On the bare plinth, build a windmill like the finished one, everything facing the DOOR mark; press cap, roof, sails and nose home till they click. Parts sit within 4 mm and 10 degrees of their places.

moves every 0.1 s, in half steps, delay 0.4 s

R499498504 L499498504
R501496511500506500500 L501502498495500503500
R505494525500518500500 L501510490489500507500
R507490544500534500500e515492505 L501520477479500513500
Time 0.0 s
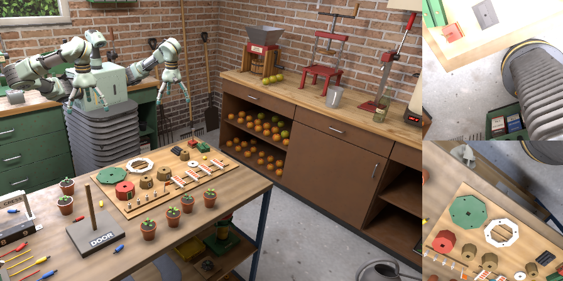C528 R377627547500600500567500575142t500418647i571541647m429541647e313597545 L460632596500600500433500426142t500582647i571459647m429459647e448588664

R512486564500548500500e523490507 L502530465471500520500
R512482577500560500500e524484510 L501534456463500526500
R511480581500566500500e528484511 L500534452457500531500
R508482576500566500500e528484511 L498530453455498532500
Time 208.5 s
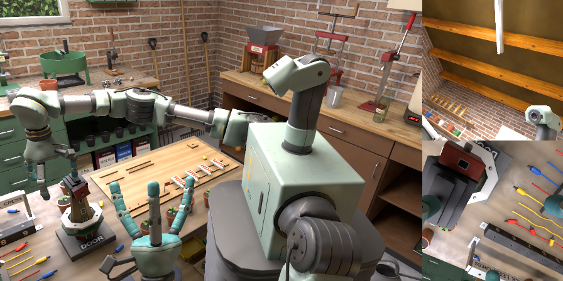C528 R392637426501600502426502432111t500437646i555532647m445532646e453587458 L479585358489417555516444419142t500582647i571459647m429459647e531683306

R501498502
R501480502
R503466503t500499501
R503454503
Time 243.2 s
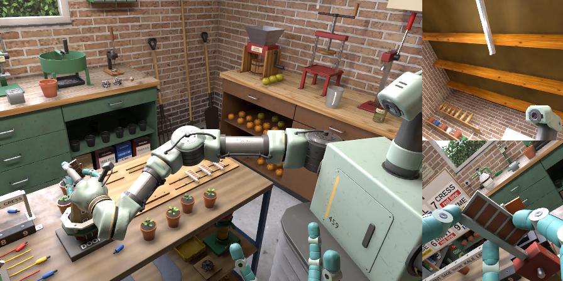C528 R410630425432499574528592527047t500457648i529517648m483507647e491605433 L534585326480417553530444423142t500582647i571459647m429459647e595682284

R505524510
hold
hold
hold
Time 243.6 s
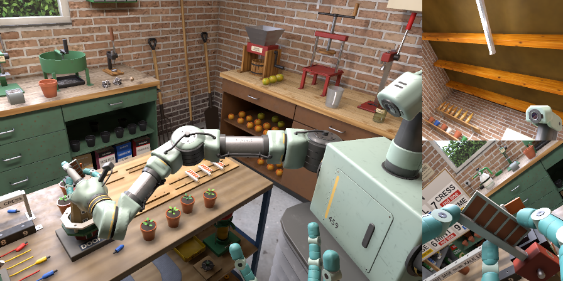C528 R410630425432499573528592527049t500456648i530518649m483506647e491605434 L534585326480417553530444423142t500582647i571459647m429459647e595682284

R503526509
R505530510
R505530510
R505528510497500495500
hold
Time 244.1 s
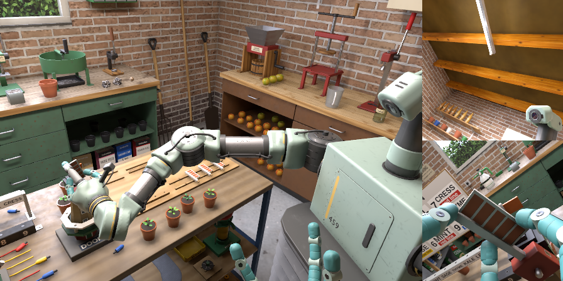C528 R410630425432498573527592527050t500454648i529518648m483506647e491606434 L534585326480417553530444423142t500582647i571459647m429459647e595682284

R503524509
hold
hold
R500512506t500512499i499499499m501500500
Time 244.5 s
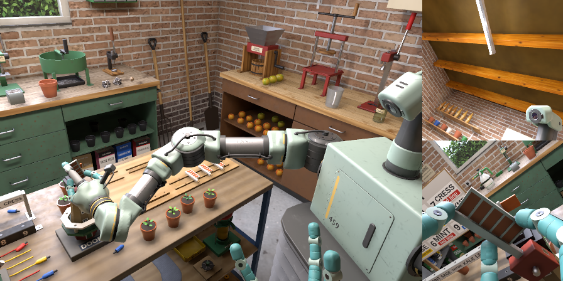C528 R410631425432498573527592527052t500450648i529518648m483505647e491607434 L535585326480417553530444423142t500582647i571459647m429459647e595682284

R497502503t500501500i499500500m500499500
R496492501t500499500i501501500m499501500
R494480498t500499500i502503500m497502500
R494470494t500498500i503503500m496503500
R492464491500500500500t500493500i510506499m490507500
R485476481506500495500t500487499i516509499m480515500
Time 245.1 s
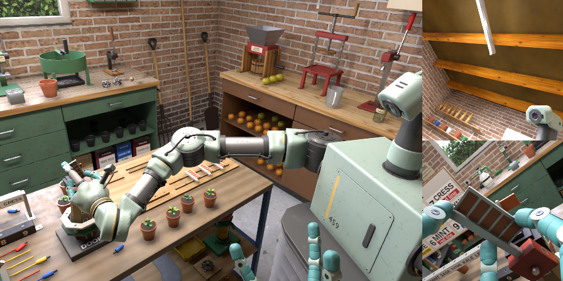C528 R410632425432499573528592527054t500448648i530517648m482505647e491607434 L534585326480417553530444423142t500582647i571459647m429459647e595682284

R475490471512500487500t500491499i513507499m476518500
R470504468522500477500t500498499i507503499
R473512471528500469500t500504499
R481514480528498469500t500506499m497503499
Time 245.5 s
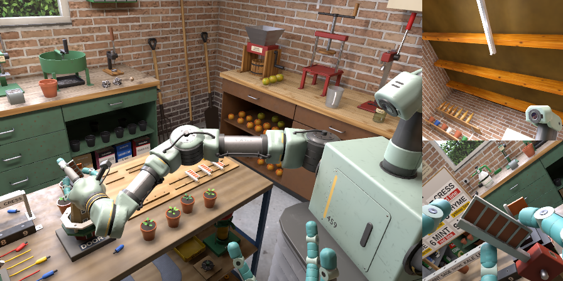C528 R408628425432501573529592526068t500443648i536522648m475510647e491604432 L534585327480418553529443423142t500582647i571459647m429459647e595682284

R490512486522498475500t500506499
R495506494515498486500t500506500
R501500498506500494500t500505500
hold
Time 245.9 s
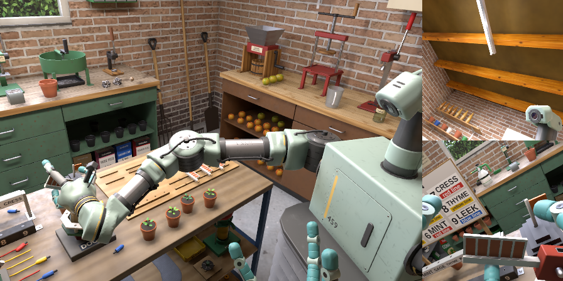C528 R403629419433501574542583537095t500439647i546527647m455526647e491605422 L534585326479417553529444423142t500582647i571459647m429459647e595682284

hold
hold
hold
hold
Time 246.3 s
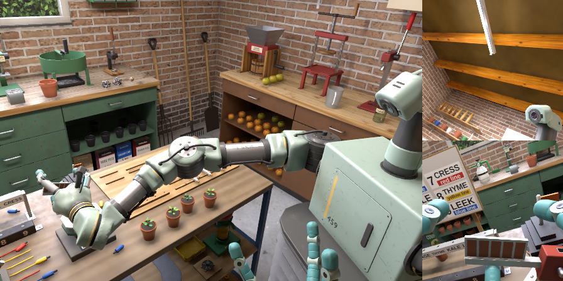C528 R401630418432500574548576544090t500446647i546527647m454526647e491606419 L534585327480417553529444423142t500582647i571459647m429459647e595682284

hold
R506498500
R519498487
R535500475
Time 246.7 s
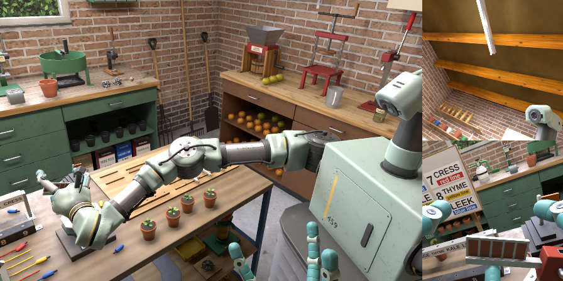C528 R401630418432501574548576544090t500447646i546527647m454526647e491606419 L534585327480417553529443423142t500582647i571459647m429459647e595682284

R560506481495500496500e496492520
R582514500485502493500
R602524535476504489500
R612532564469506484500e502484618
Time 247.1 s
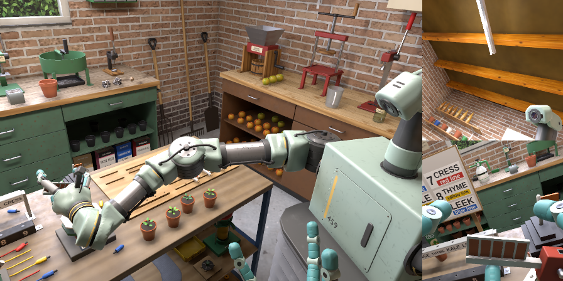C528 R402630417432501574548576544090t500447646i546527647m454526647e491606419 L534585327480418553529443423142t500582647i571459647m429459647e595682284

R617534584464508481500e509450620 Le496498501
R618534593460508479500e517426614
R619534597456512478500e527428617
R618534601455514478500
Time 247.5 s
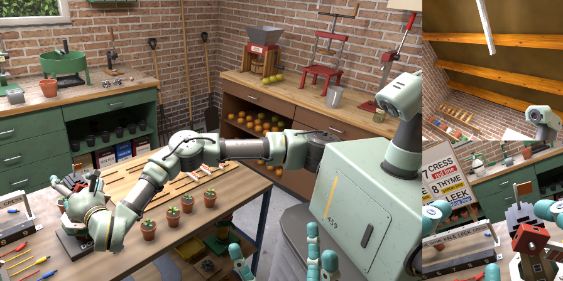C528 R416634417433510573552577537090t500447646i546527647m454526647e491604434 L534585326480417553529444423142t500582647i571459647m429459647e595683284

R615534604453516477500
R609534609451516475500
R601536613449516474500
R594536617449516474500
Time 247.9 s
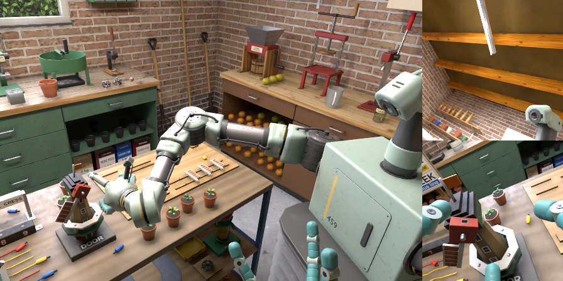C528 R435641432438535570562577517090t500447646i546526647m454526647e495592454 L534585327480418553529443423142t500582647i571459647m429459647e595683284

R586538621449516476500
R579540625451516477500
R570542628453516477500
R562546632455516476500
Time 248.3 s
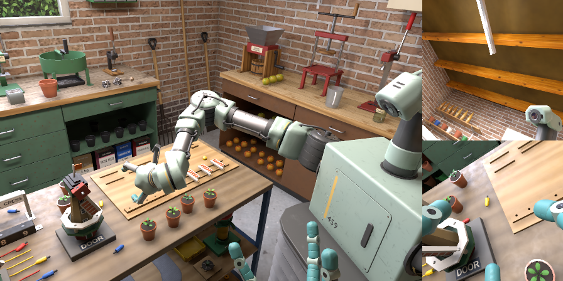C528 R453648450450561561572569490090t500447646i546526647m454526647e508593481 L534585327480418553529443423142t500582647i571459647m429459647e595683284

R555550634457516476500
R549554634461514478500
R545558633465514479500
R541562634467512479500
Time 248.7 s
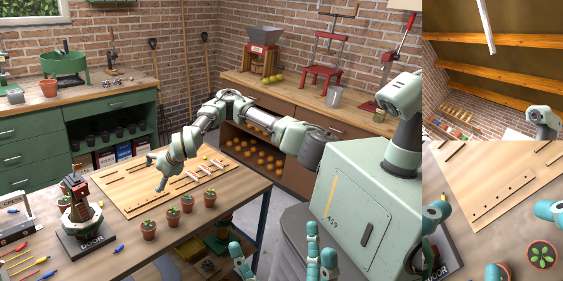C528 R467656471465583544578551465090t500447646i546526647m454526647e531600504 L534585327480418553529443423142t500582647i571459647m429459647e595683284

R537564633470512480500
R533566631472510483500
R530566628476510484500
R530564622477510485500
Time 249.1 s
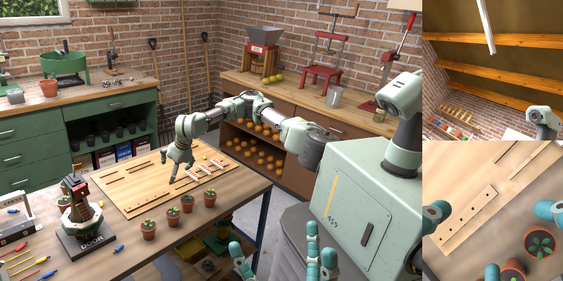C528 R475665490479594527580533450090t500447646i546526647m454526647e546603512 L534585327480418553529443423142t500582647i571459647m429459647e595683284

R524556606481508486500
R519546587486506490500
R514532565492504493500
R509522545495502496500
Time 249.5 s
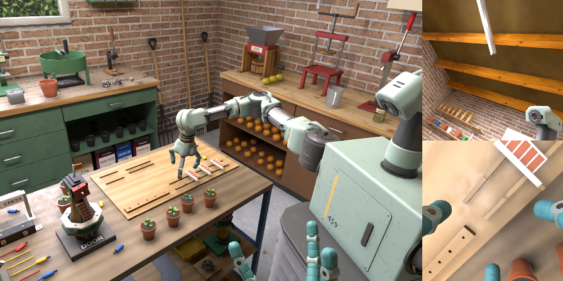C528 R482679515492599509579512439090t500447646i546526647m454526647e554604515 L534585327480418553529443423142t500582647i571459647m429459647e595683284

R507510525
hold
R504498501500500500500
hold
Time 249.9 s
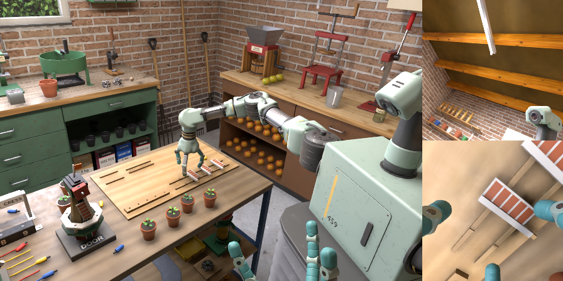C528 R485687530499600501577501436090t500447646i546526647m454526647e550605514 L534585327479418553529443423142t500582647i571459647m429459647e595683284

hold
Rt500512500i491495500m508495500
Rt500521500m514492501
Rm514492501
